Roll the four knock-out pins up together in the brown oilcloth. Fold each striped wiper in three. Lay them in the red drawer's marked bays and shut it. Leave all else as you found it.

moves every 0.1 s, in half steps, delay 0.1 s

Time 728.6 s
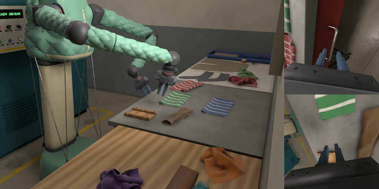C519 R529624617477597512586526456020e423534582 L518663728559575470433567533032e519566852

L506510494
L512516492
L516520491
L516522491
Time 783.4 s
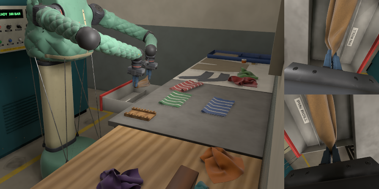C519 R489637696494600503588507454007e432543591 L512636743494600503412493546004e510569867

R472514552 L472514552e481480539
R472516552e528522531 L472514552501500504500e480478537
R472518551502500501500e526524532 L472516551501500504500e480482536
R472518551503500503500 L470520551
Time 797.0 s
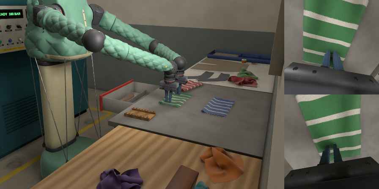C519 R544647648500600500589500455012e437544596 L563647686500600500411500545010e525583807

R498500501
L498498499
R496500499 L498498499
L496500501500500500503
R490500503 L491500505500500500503
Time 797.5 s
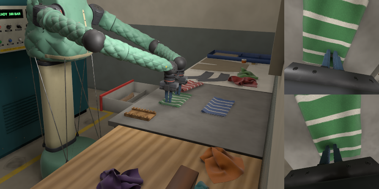C519 R544647648500600500589500455012e437545596 L563647686500600500411500545010e525583807

R482500510 L484500509500500500503
R473498515 L475500514500500500497
R468498518 L468498518
R466500519 L464498519
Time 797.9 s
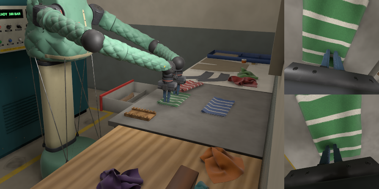C519 R540647651500600500589500455012e436545594 L559647689500600500411500545010e524584811

R464500519 L464498519
R464498519 L466498519
R464498519 L466498519
R464500519 L466498519
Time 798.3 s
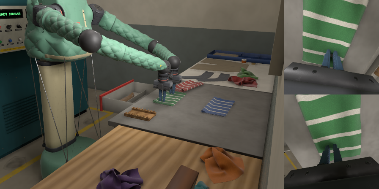C519 R533647655500600500589500455012e433545592 L552647693500600500411500545010e523584816

R466500519 L466498519502500499503
R467498521 L466498519
R467498521 L466498519500500500500
R469498520 L469498520500500500497
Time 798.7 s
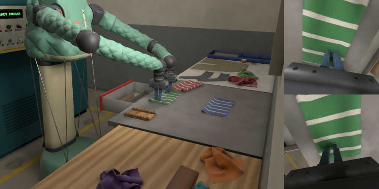C519 R526647659500600500589500455012e431545590 L546647697500600501411500545013e522585821

R469498522 L470498524500500500500
R468498525 L470498524
R470498526 L470498524
R470500526 L472498523
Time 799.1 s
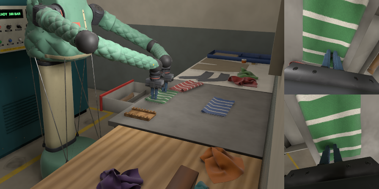C519 R521647663500600500589500455012e430545589 L541647701500600500411500545010e521585825

R472498523 L472498525
R470498524 L470498526500500500503
R472500523 L470498524
R477498520 L478498517
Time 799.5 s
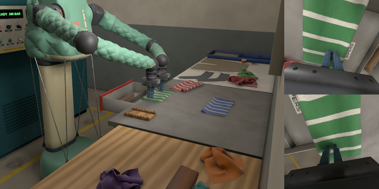C519 R515647669500600500589500455012e429546588 L534647707500600500411500545013e519585832

R485498513 L485498511
R492500507 L491498505
hold
hold
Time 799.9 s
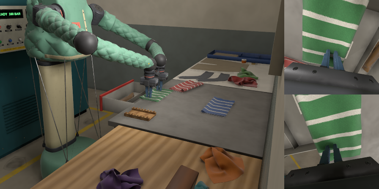C519 R513647671500600500589500455012e429547588 L533647709500600500411500545013e518585834

hold
R494498502 L494498502
R491498505 L491498505
R487498506 L487498506
R487498506 L485498507
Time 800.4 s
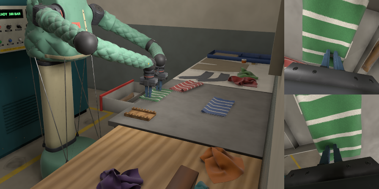C519 R512647672500600500589500455012e429547588 L532647710500600500411500545013e518585835

R489498504 L489498505
L492498502
hold
hold
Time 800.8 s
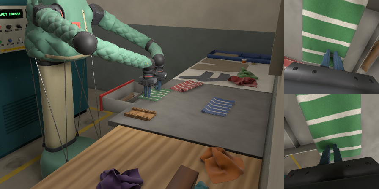C519 R511647672500600500589500455012e428547588 L530647710500600500411500545013e517585836

hold
R496492501 L498490501
R496484501 L496482501
R494474502 L494474502
R490468503499500496505 L490470503498500499505
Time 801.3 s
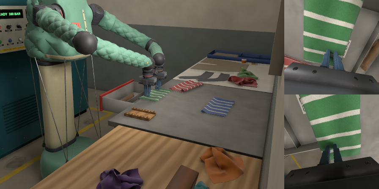C519 R511645673500600500589500455012e428546588 L530645711500600500411500545013e518585836

R489472505493500485500 L489472504492502488500
R488478508488500474503 L487478504486502475503
R486484510484500469500e499490498 L485484505484502469500
R486486510484500467503e499494498 L483484505484502467503
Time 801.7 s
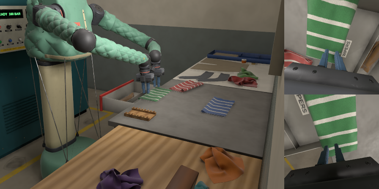C519 R509641674512599494589487455020e427543586 L528641711511599494412513545021e517583840

R485486513484498467500e502496501 L483484505484504467500
R485486511484498467503 L481486506484504467503
R485484513484500467500 L483484505484502467500
R483486512486500467503 L481486506484502467503
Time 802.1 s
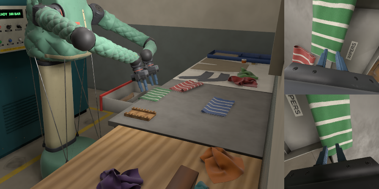C519 R507638676534592483583462459026e426542585 L525638713534592482419538544027e514583848

R483488512484500467500 L480490508482502468500
R483494512484500467504 L480492508482504468504
R481502514484500467500e511530515 L480502510482504468500
R478510511484500467504e509536516 L478508511482504468504
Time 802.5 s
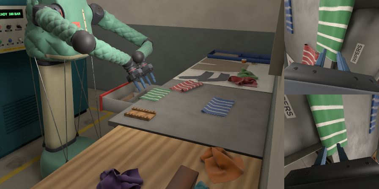C519 R503637680557577472569437466033e427547587 L521637715555577468433563539034e507585857

R478512509483500465500e510540518 L476512510482502468500
R474514512483500465504e511544522 L476512511482502468504
R476512511484500467500 L476512511482504468500
R476512511484500467503 L477512513481504466503
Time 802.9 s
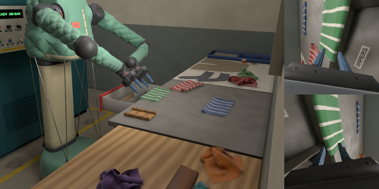C519 R499640682573558464552419474041e429555591 L517639717569559458450581530042e500590863

R478516509484500467500 L478514511482504468500
R483516507487500471500 L483516507483502472500e474524512
R494520502489500476500e497550518 L494520500487502477500
R501522498490500482500e480560510 L501524496488502483500
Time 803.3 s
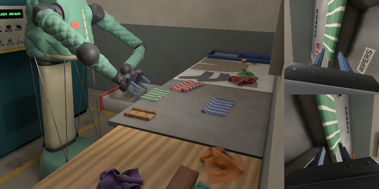C519 R496643683582540460536408482044e430562595 L514643719578540451466592521045e495594866

R503520497494500487500e474556504 L503520495492500488500
R501512496497500490500e477540501 L501512498495500491500
R499504498e488520502
hold
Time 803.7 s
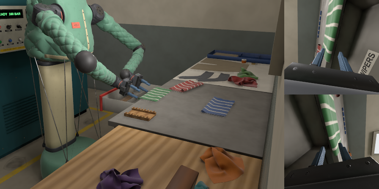C519 R497647683585532458528405486044e426573596 L515647718580531449474595517045e492598866

hold
hold
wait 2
L499496498
hold
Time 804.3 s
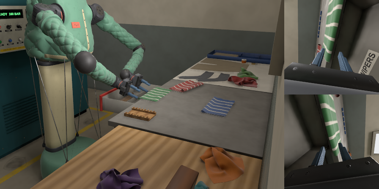C519 R497647683585532458528405486044e425574596 L515647718580531449474595517045e492597866

hold
hold
R501502498 L501500496
R507504496499500498497 L506504494500500500497
R513508494 L512508490
